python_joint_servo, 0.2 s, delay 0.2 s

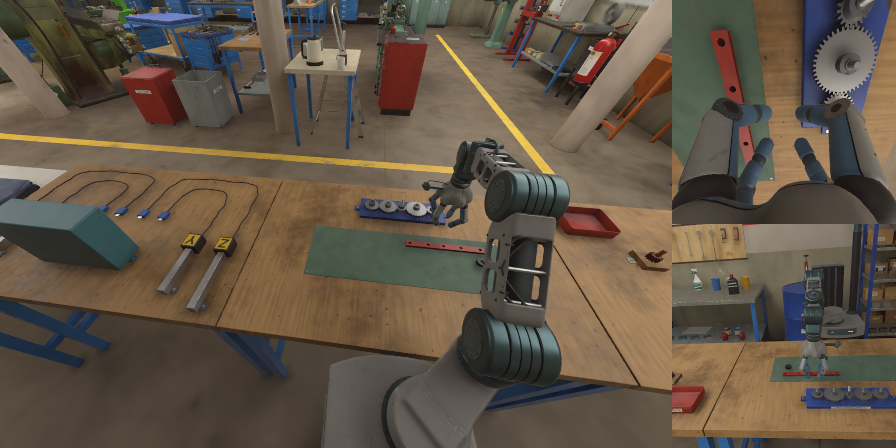R joints 49 -43 41 71 2 67 44, 647 -179 73, 1 -1 -100, 63 -78 2, 50, tips 0 -35 157, 34 0 157, 0 35 158, -35 0 157. Torso joints 587. Base. Camera 19 169 695, 67 5 -74, 7 -100 0
arm.servo_j([0.858, -0.758, 0.716, 1.244, 0.028, 1.170, 0.763])
arm.gripper.move(0.050)
arm.move_thumb(0.000, -0.035, 0.157)
arm.move_index(0.034, 0.000, 0.157)
arm.move_middle(0.000, 0.035, 0.158)
arm.move_ring(-0.035, 0.000, 0.157)
torso.move(0.587)
base.move(0.000, 0.000, 0.000)

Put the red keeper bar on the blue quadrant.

arm.servo_j([1.020, -0.924, 0.539, 1.590, 0.003, 1.012, 0.750])
arm.move_middle(0.000, 0.035, 0.157)
